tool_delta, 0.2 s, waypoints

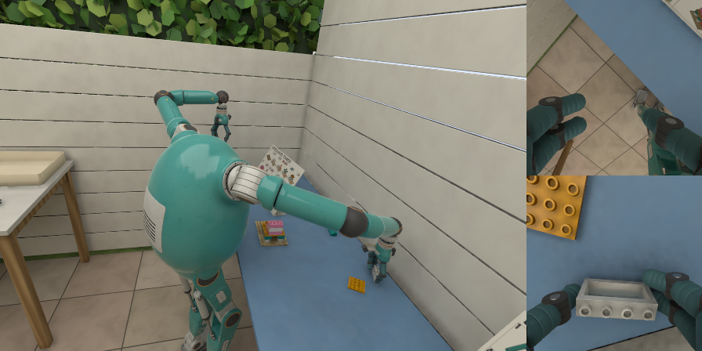R 541 798 849, 1 100 1, 5 -1 100, 55, tips 0 -37 145, 12 32 146, -12 39 147. L -199 496 1504, 0 100 0, 83 0 -55, 50, tips 0 34 145, 12 -33 146, -12 -33 146. Base. Camera 827, 4 42 90, 100 -9 0

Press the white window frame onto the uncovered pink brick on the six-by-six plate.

R503502475500500500477t500520496i500487498m500478496 L500501500501500501501t500500500i500500500m500500500 B500500500
